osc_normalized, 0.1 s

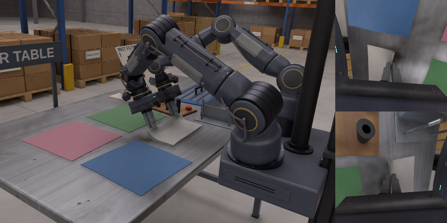R 486 -88 37, -47 -2 -88, -88 -4 47, 4. L 479 81 36, -48 -2 -88, 88 4 -48, 4. Base. Camera -175 986 491, 52 -79 -33, -83 -56 5

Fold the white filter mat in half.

[0.017, -0.002, -0.016, 0.000, 0.010, 0.000, 1.00, 0.014, -0.001, -0.019, 0.002, 0.009, 0.000, 1.00, 0.000, 0.000, 0.000]
